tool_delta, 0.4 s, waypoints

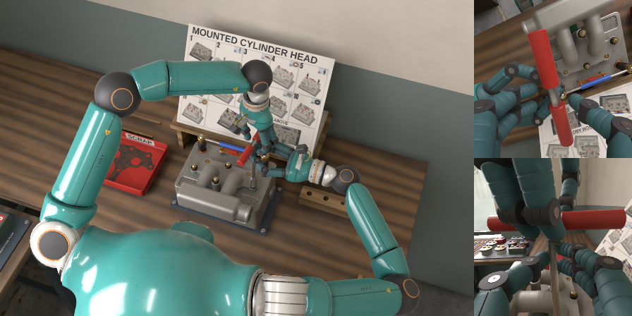R 23 1239 887, -94 -1 33, 33 0 94, 4, tips 0 -11 145, 12 10 147, -12 10 146. L 23 1192 892, 0 100 0, -70 0 72, 36, tips 0 27 146, 12 -26 147, -12 -26 147. Base. Camera 1531, -2 82 58, 100 2 0

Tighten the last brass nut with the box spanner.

R500500497500500500496t500507498i500493497m500494497 L500500500500500500501t500500500i500500500m500500500 B500500500
